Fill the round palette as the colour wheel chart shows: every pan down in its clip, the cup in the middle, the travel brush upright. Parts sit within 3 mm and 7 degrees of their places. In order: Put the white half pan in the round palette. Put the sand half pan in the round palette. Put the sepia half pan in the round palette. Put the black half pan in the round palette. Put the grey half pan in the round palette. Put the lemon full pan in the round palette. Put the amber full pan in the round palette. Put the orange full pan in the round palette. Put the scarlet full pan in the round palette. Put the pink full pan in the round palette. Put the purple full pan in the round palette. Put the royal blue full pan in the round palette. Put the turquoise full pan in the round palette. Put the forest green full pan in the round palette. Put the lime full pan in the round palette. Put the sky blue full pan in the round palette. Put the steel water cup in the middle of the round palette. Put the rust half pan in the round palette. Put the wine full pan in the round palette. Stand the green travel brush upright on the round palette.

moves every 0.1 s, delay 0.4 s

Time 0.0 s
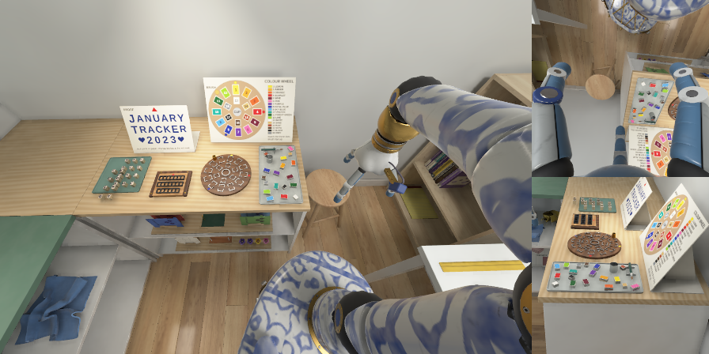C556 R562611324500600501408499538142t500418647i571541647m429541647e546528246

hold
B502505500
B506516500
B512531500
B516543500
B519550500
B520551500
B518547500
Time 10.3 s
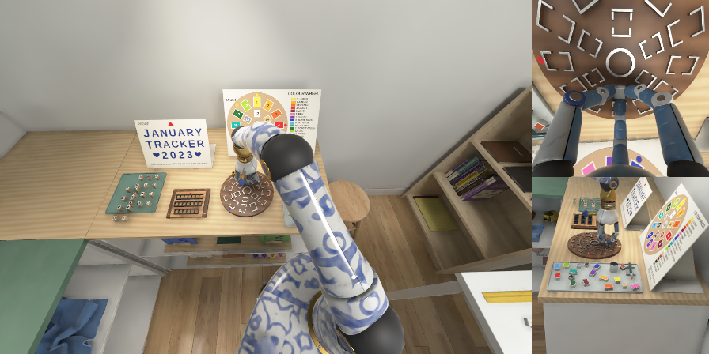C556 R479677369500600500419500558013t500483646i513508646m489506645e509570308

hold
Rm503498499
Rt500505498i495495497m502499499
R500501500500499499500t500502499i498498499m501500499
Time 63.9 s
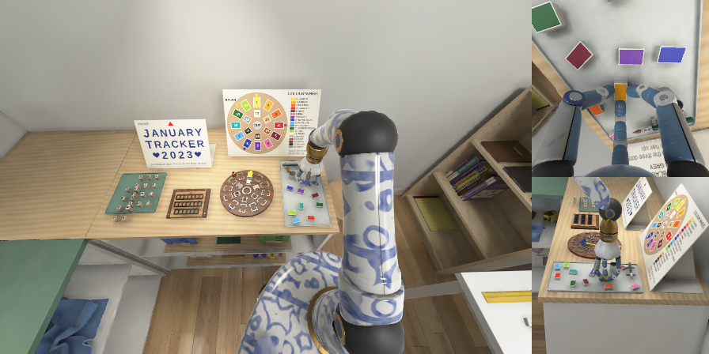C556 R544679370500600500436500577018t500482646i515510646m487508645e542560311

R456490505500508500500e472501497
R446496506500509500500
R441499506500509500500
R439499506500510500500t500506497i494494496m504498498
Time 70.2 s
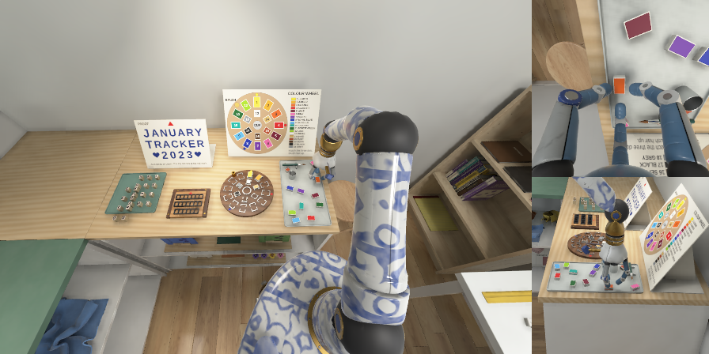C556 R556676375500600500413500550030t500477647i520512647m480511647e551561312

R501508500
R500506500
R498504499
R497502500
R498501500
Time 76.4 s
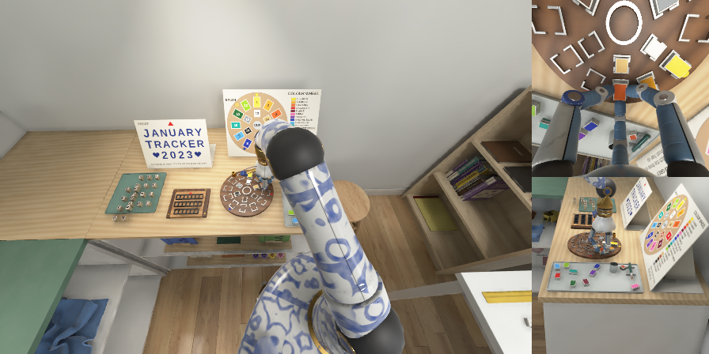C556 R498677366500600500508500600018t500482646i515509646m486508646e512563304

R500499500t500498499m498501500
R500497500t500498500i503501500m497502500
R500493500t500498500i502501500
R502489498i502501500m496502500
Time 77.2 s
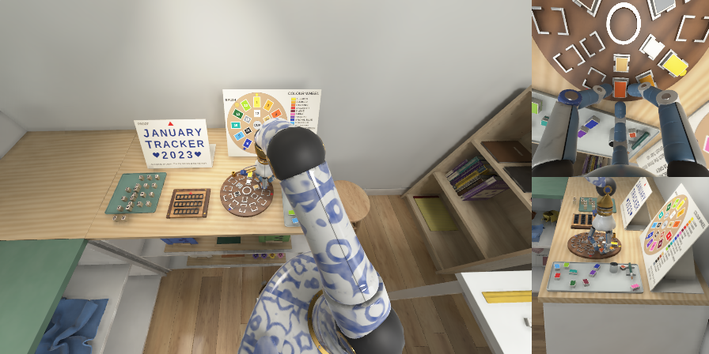C556 R498675366500600500508500600026t500478646i518510646m483510646e512562304

R543498460500483500500
R546499456499482500500
R548499455499482499500
R547500457499483499500
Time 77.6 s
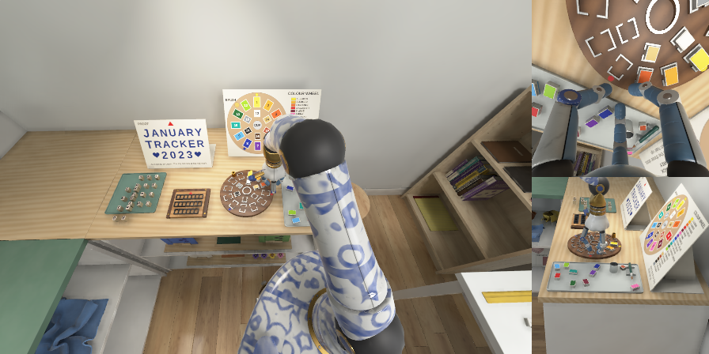C556 R508673358500600500496500600029t500477646i519511646m480511646e517555300

R542501462499484500500
R534503468499487500500
R525505477499491500500
R516507485499494499500
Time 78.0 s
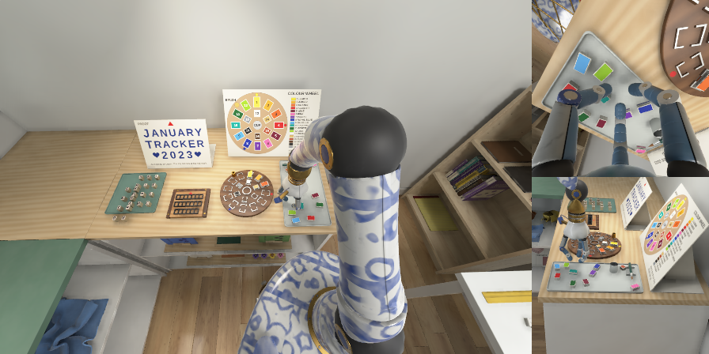C556 R527672340500600501471499596029t500477646i519511646m480511647e529545293

R508506493
R502504498
R500502500
hold
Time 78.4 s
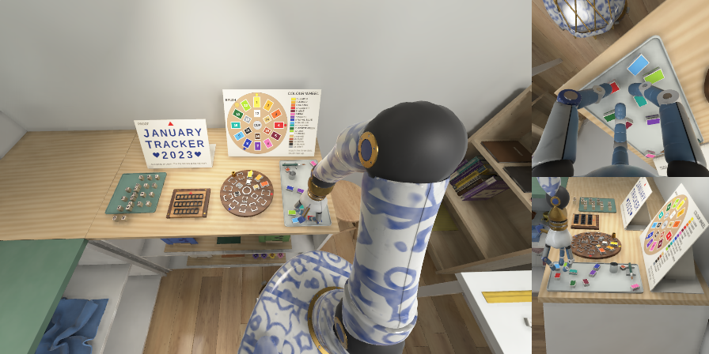C556 R540674329500600501456499590029t500477646i519511646m480511647e539540288

R500501500
hold
hold
hold
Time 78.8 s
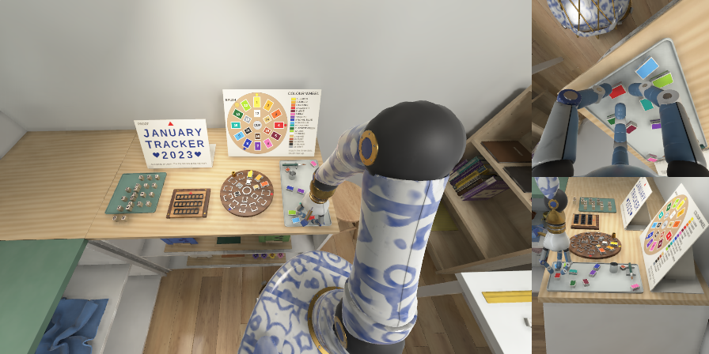C556 R541676327500600500454500589029t500477646i519511646m480511647e540541289

R501505500
R501510500500501501500
R501510501
R500507501500501500500
hold
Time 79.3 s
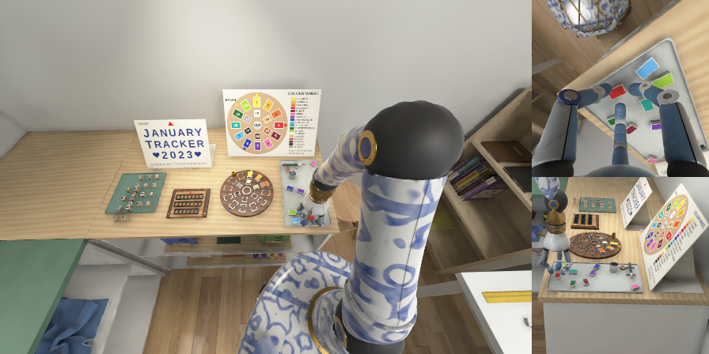C556 R541676328501600500454500589029t500477646i519511646m480511647e540541290

R500501500
hold
hold
Rt500502501i498499501m503498500
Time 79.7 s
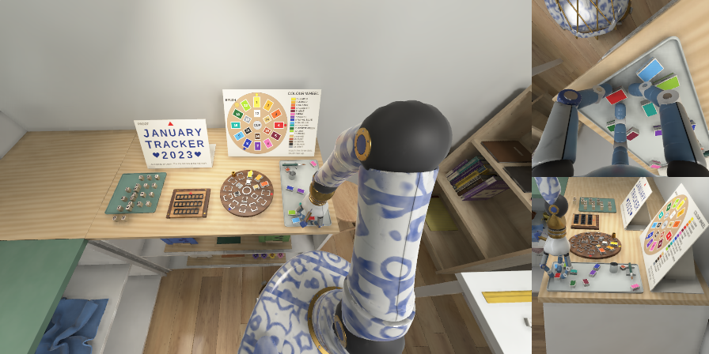C556 R541680328500600500455500590029t500477646i519511646m480511647e540543293

Rt500504501i496498501m505497500
Rt500505500i496498500
hold
Rt500504498i495497497m505497497
Rt500507497i491495496m509494495
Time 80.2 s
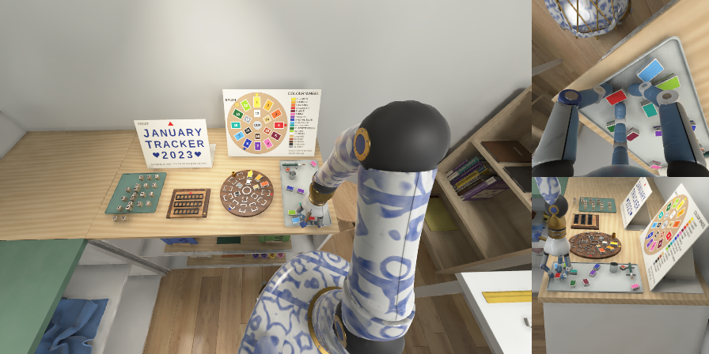C556 R542680328500600500456500590027t500478647i519511647m481511647e540543293

R500499500t500507497i492495496m509494495
R500493500i494497497
R499486500t500504498i497499499m505496498
R492482504
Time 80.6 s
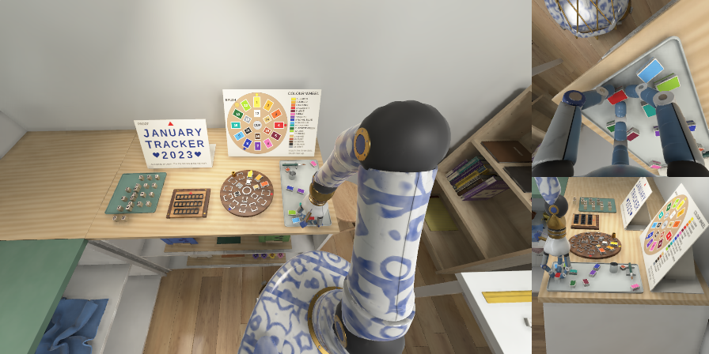C556 R542680328500600500456500590019t500482647i514508646m485510646e540543293

R484482510500501500500m505495497e487494489
R472487518
R463492524500502500500
R455497529500503500500
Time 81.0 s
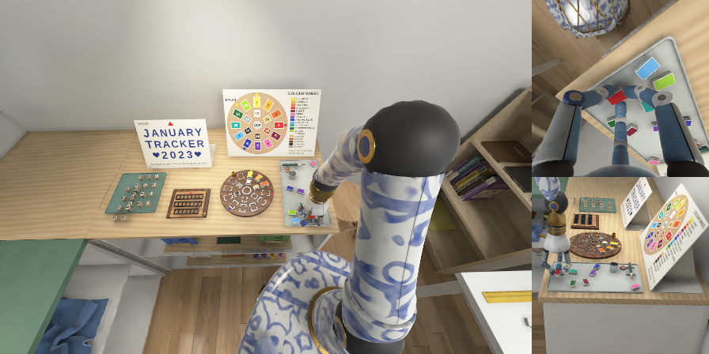C556 R541676328500600500456500590018t500482646i513507645m485509646e540542291

R451499531
R449500532500502500500
R450500532500502500500t500505498i496498498m506495497
R455501528501502500500t500506498i495497498m506494497
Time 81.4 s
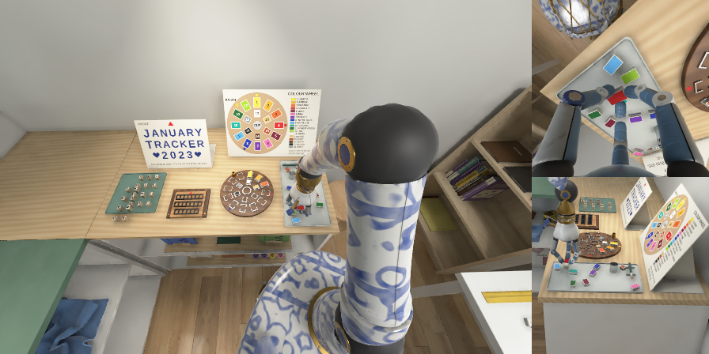C556 R528671336500600500458500591018t500482646i513508645m485509646e533541289

R464501523501502501500t500507497i494497497m507493496
R474502517
R482503511501501501500t500506498i496497498
R491504506t500504499i498498499m505495498
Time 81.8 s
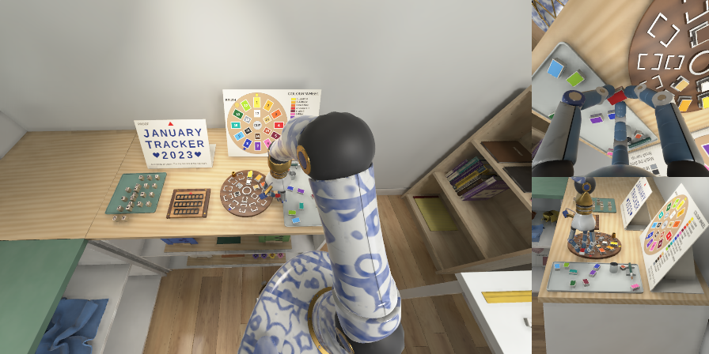C556 R507671349501600499460501592018t500482646i513508645m485509646e522548294

R497505502t500504498
R500505500t500505498
R501504500m505495497
R501502500
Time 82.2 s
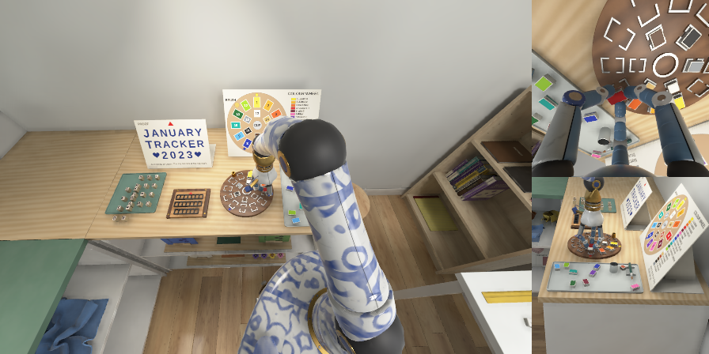C556 R497672355500600500462501593017t500482646i512507645m485508646e516554298

R500502500
hold
R500501500
hold
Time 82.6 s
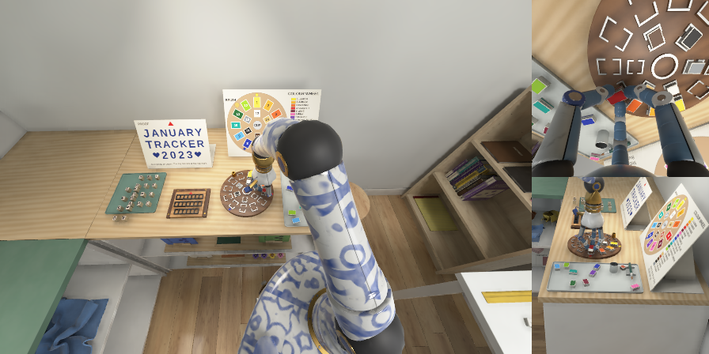C556 R497674355500600500462500593018t500482647i513507645m485508647e516555299

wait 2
R500503500
R501506500
R501506500
R500505500
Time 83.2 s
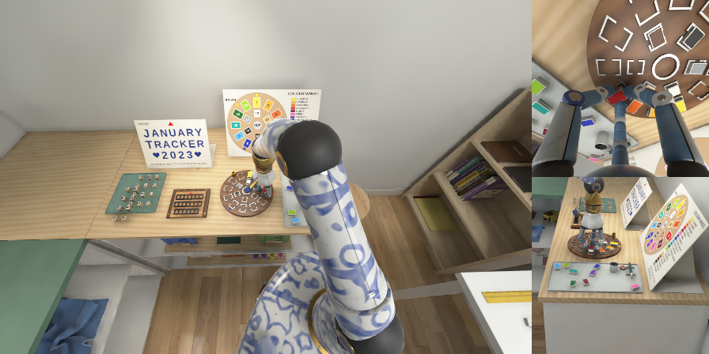C556 R497675355500600500462500593018t500482647i513507645m485508646e516556299

R500503500
R500502500
hold
Rt500506497m505494497
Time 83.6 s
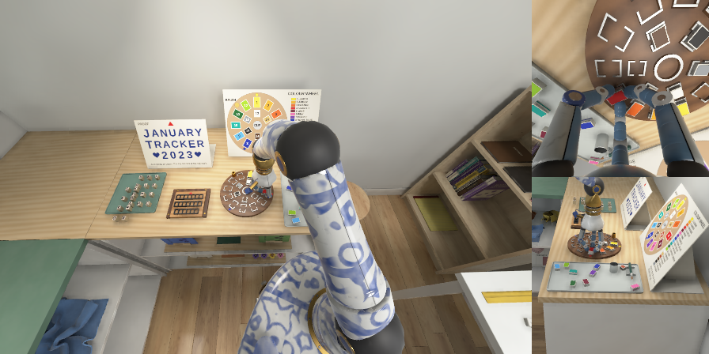C556 R497677355500600500462500593018t500482647i513507645m485508646e515557300

Rt500507497i496498498m506494497
Ri495497497m506493496
hold
Rt500507497
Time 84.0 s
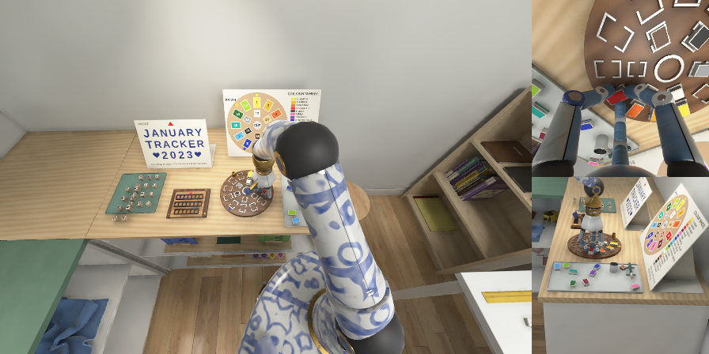C556 R497678355500600500462500593018t500482647i513507646m485508646e515557301

Rt500506498i497498499m505495498
Rt500502499i499499499m502498499
R500501499500499500500t500499500i501500500m499500500
Rt500499500i501501500m499501500
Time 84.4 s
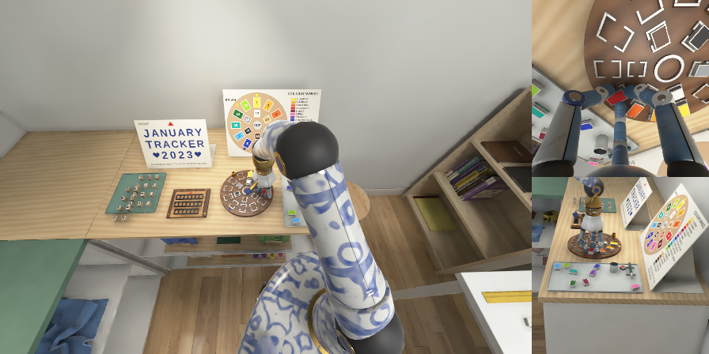C556 R497678355500600500462500593017t500482646i513507645m485508646e515557301

R500500500500500500500t500498500i502501500m498501500
R500499500t500498500i502502500m497501501
R500497500t500497500i502502500m497502501
R501493500m497501500
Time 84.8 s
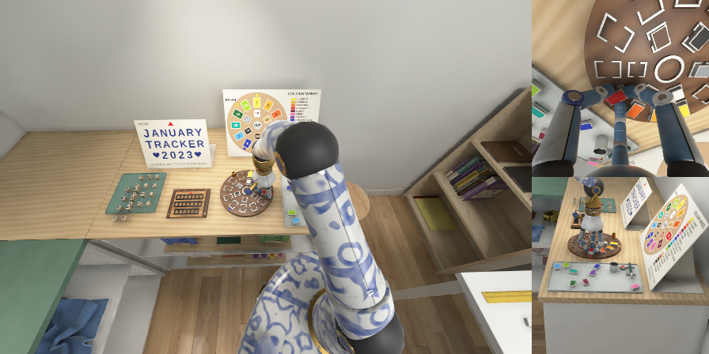C556 R497678355500600500461500592019t500480647i514507645m485509646e515557301

R502488501t500499500i503502501m498501500
R510486507i503502501
R520487514500499500500i503502501
R533491521500498500500
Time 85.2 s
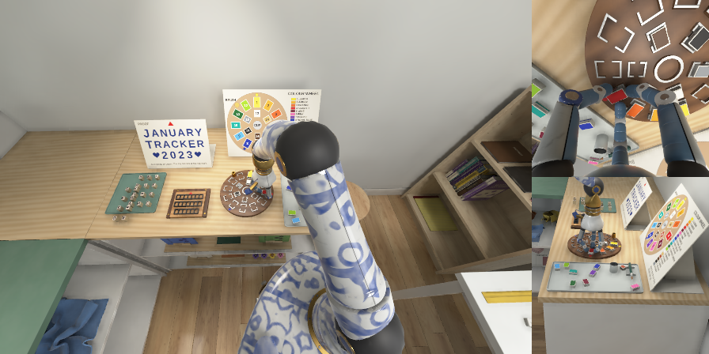C556 R497677355500600500462500592025t500478647i516509645m482510646e515557300

R542495526499497500500
R549498532499497500500e522510518
R553500535500497500500m499501501
R555500535501497500500
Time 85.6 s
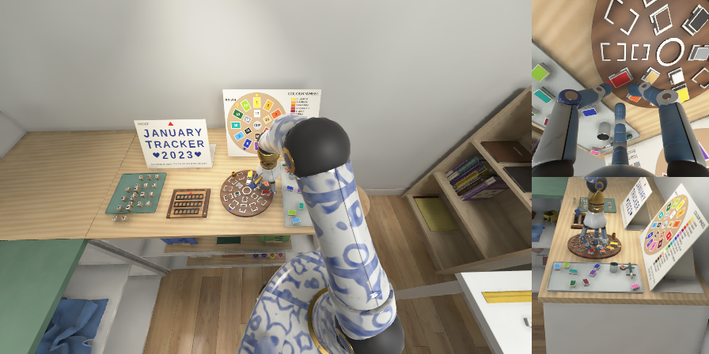C556 R502672359500600500461500592029t500477647i519511646m481511646e518555300

R556500536501497500500
R556500537500497500500i501500500
R554501535500497500500
R547502530501497500500
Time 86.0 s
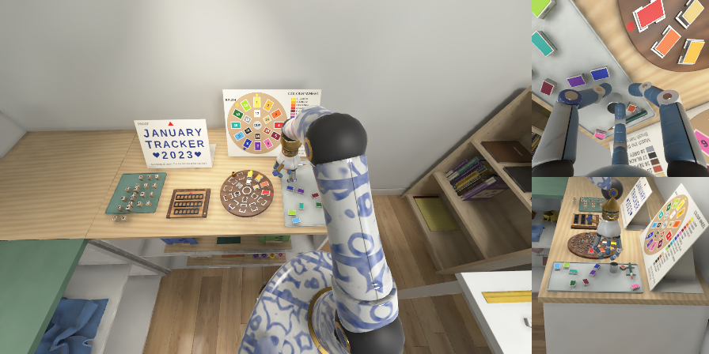C556 R523671372500600499457500590029t500477647i519511646m480511646e528558307

R539504525501497500500
R527508518
R517510511501499499500
R508507505
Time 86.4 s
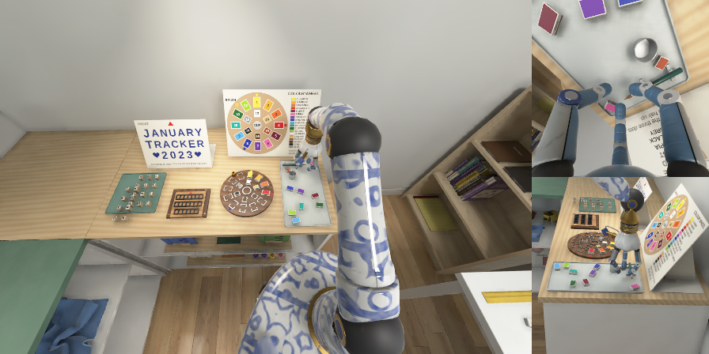C556 R546671387500600499453501588030t500477647i520511646m480512647e540567316

R502504501
R500502500
hold
R500500500
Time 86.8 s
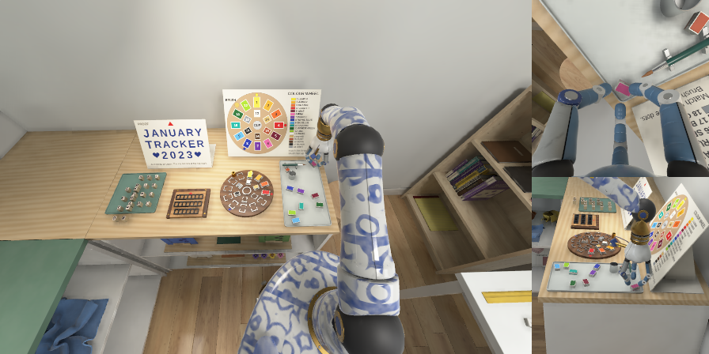C556 R556674394500600499450501587030t500477647i520511646m480512647e547576321

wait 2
R499506499500499500500
R498511498500498500500
R498512498
R499508499
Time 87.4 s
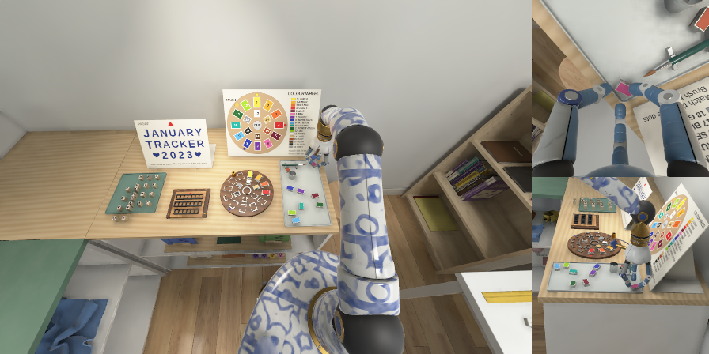C556 R556675394500600500450500587030t500477647i520511646m480512647e547577321

hold
hold
hold
Rt500503500i498499501m503498500
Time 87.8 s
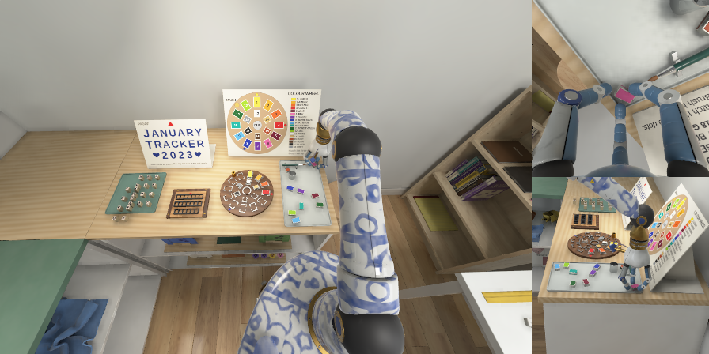C556 R555679394500600500449500586030t500477647i520511646m480512647e547578322

Rt500506500i493496501m505497500
Ri496498500m505497500
Rt500506500i494497500m505497500
Rt500502499i497498498m503499498
Rt500504498i492496497m506497497
Rt500505496i489495494m510495494
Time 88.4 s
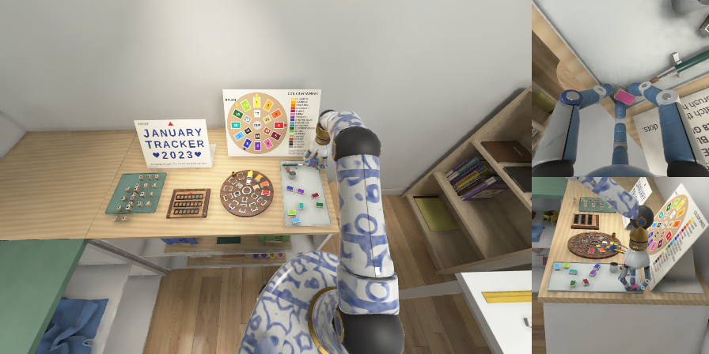C556 R555680394500600500449500586025t500480647i518510647m482510647e547578322

hold
R500499500t500504498m510496496
R500493500
R499486499i491496496
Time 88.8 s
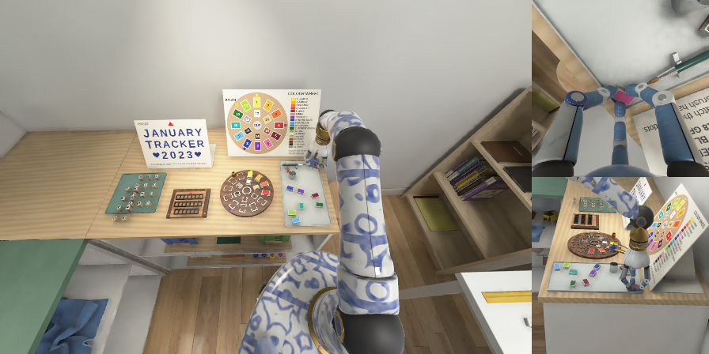C556 R555680394500600500449500586018t500484646i516508647m484508647e547578322

R494481494
R487480489500501500500
R475483481500502500500
R466489473
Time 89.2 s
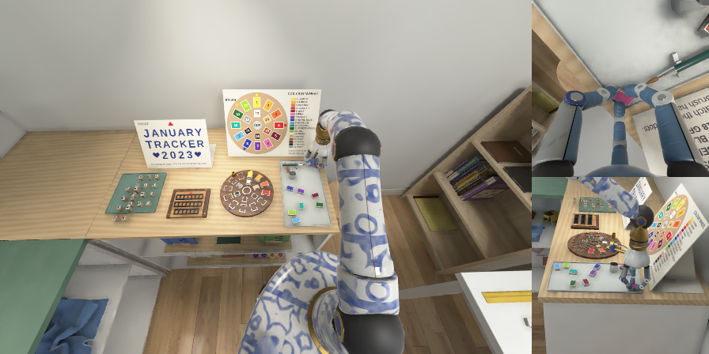C556 R555679394500600500449500586016t500485645i515507646m484507646e547578322

R459494466499502500500e474472480
R455498463499503500500
R452499461499503500500
R453499461500503500500
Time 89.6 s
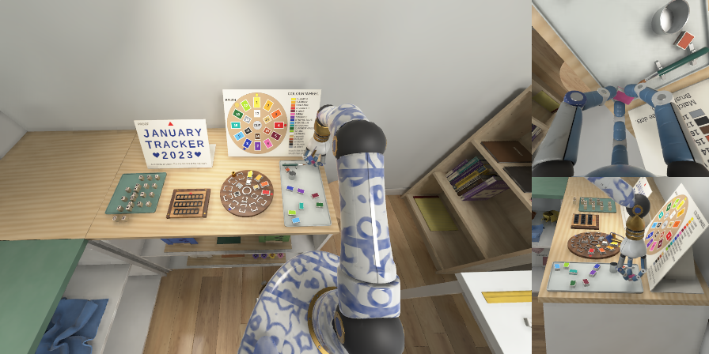C556 R550671389500600500450500587016t500485645i515507646m484507646e544569318

R453499461
R453500462499502501500
R453500462499503501500
R454499462499503500500
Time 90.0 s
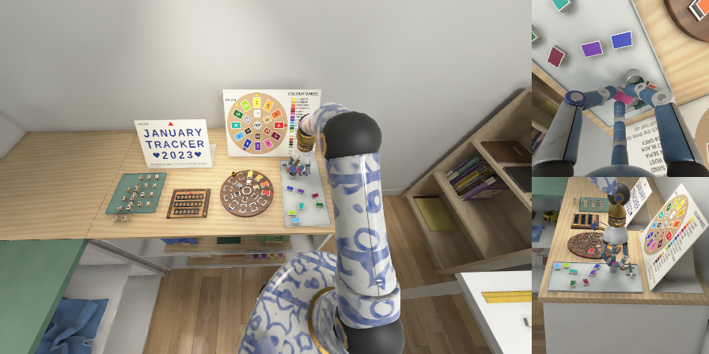C556 R532670374500600500453500588016t500485645i515507646m484507646e534559309

R454499462499503500500
R455500463499503500500
R460501467
R467503473500502500500m510498496
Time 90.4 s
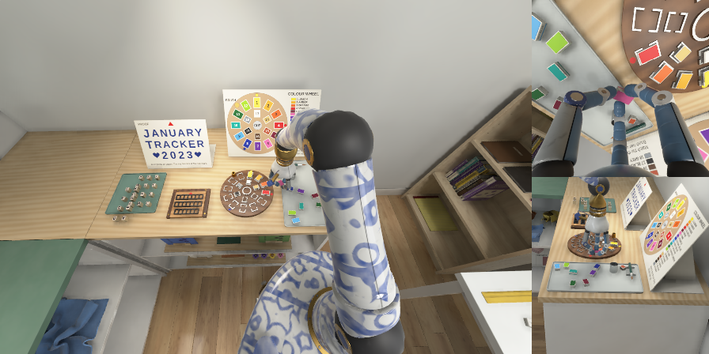C556 R512670358500600501457499590016t500485645i515507646m484507646e524552299

R477505481
R485507488
R492507494
R497506498
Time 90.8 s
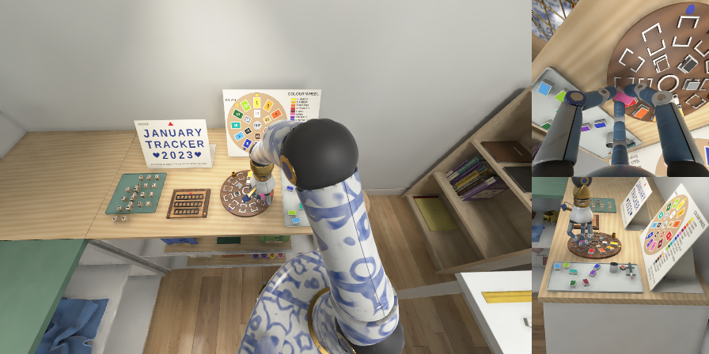C556 R494670343500600500460500592016t500485645i515507646m484507646e516548291

R500504500
R501503500i490497495m510497495
R500503500
hold
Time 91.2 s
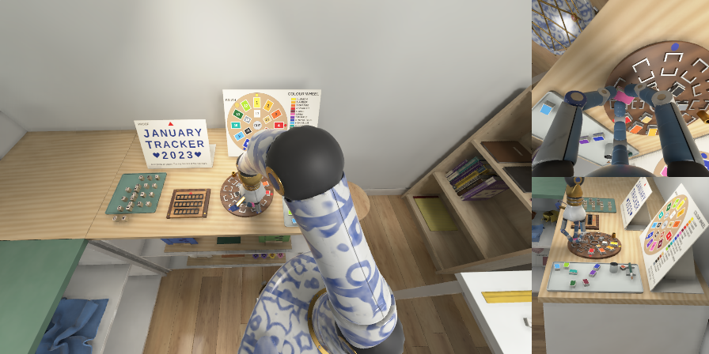C556 R487673337500600500462500592016t500485645i515507647m485508646e511549289

R500501500
R501501500
hold
R500501500
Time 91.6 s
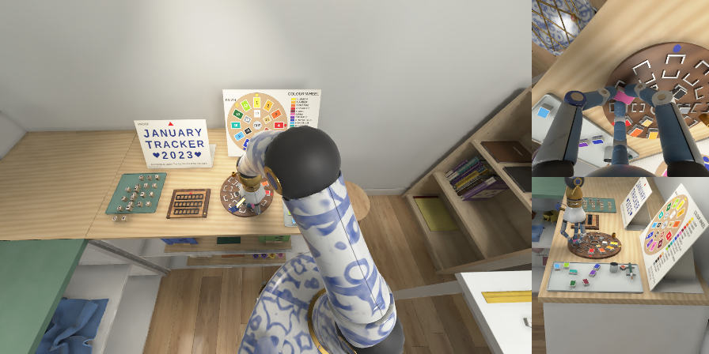C556 R487675337500600500462500592016t500485645i515507646m485508646e511550290

hold
hold
hold
R499502500500502500500
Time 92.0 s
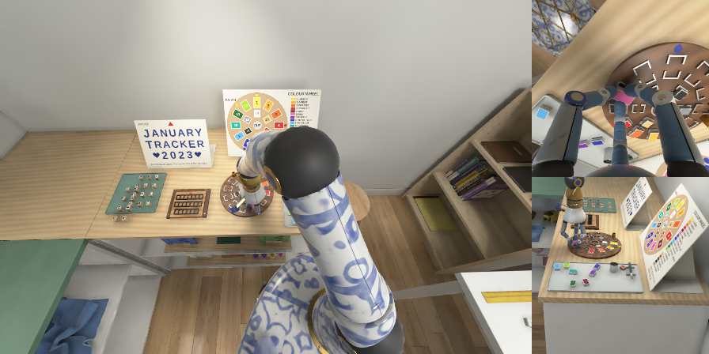C556 R487675337500600500462500592016t500485645i515507646m485508646e511550290

R499504500500504500500
R499505500
R499505500
Rt500503499i489498496e496503500
R500501500
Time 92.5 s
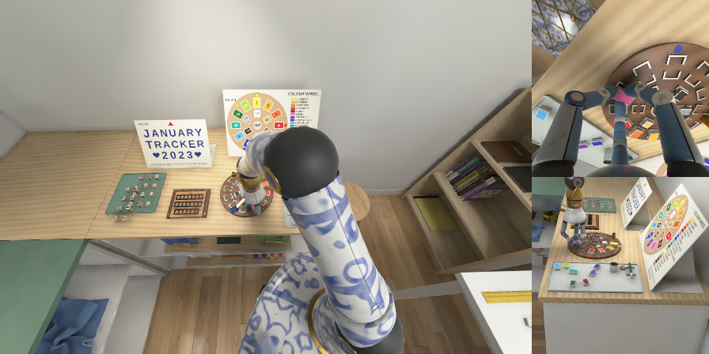C556 R487676337500600500462500593016t500485645i515507646m485508646e511550290

hold
Ri489497495
hold
R500500500
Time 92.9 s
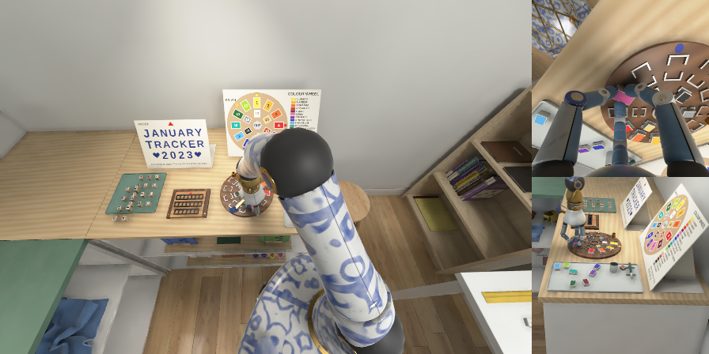C556 R486677337500600500465500594016t500485645i515507646m485508646e509552291

hold
hold
R500500500t500501499i495498498m505498498
Rt500501500i499500500m501500500
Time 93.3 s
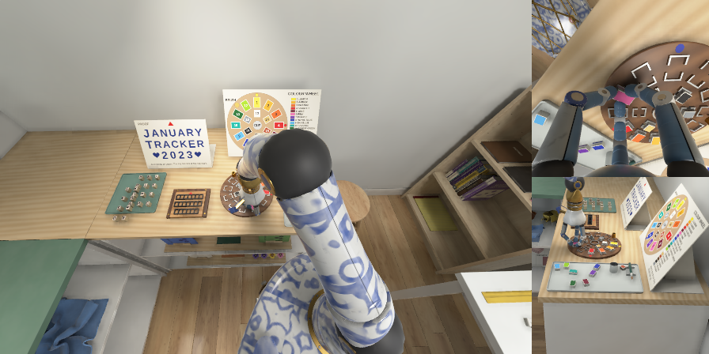C556 R486678337500600500465500594016t500485645i515507646m485508646e509552290

Rt500499500i501501500m499501500
Rt500498500i501501500m499501500
R500498500t500497500i502501500m498501500
R500497500t500497500i502502500m498501500
R500493500t500497500i503502500m497502500
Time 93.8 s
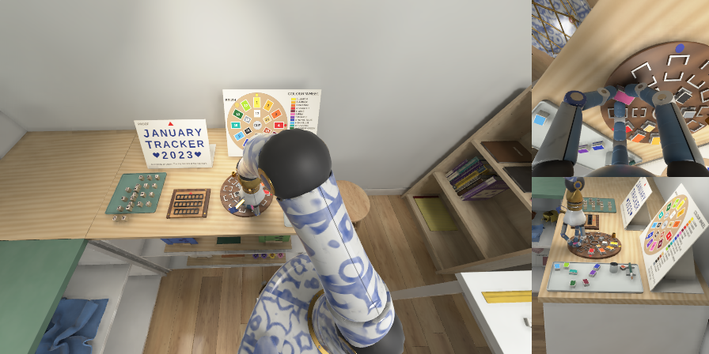C556 R486678337500600500465500594018t500485646i516508647m484508646e509552291

R502488501t500497501m499501500
R511485504500495500500t500497501i502502500m499501500
R522486508499489500500t500497501m500501500
R535490514499482500500
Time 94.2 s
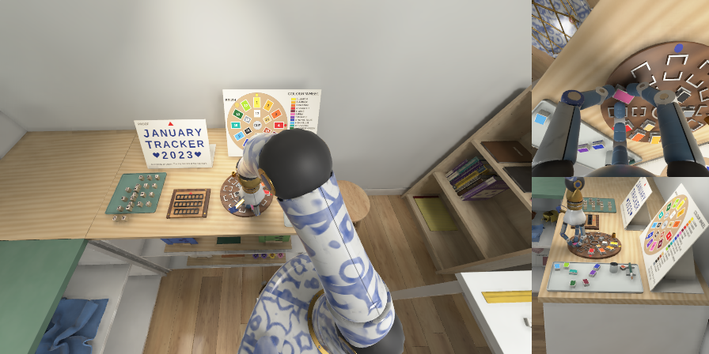C556 R486677337500600500465500594024t500482646i518509647m481509647e509551290

R545495518500478500500
R553498520500475500500
R557499521500474500500
R560500523500473500500
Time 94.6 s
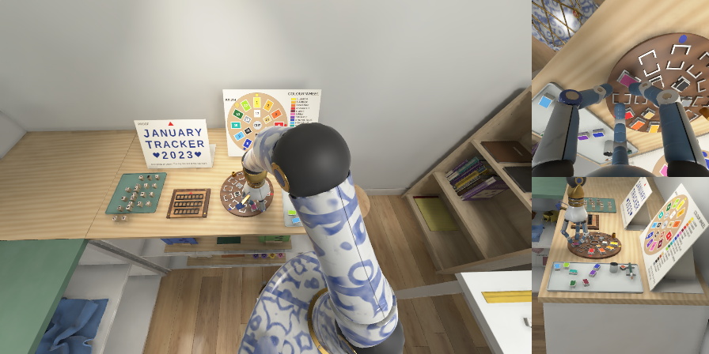C556 R492671339500600500455500589029t500478647i520511647m480511647e514548289

R559501523500473500500
R552504520500476500500
R542506516500480500500
R528509511500486499500
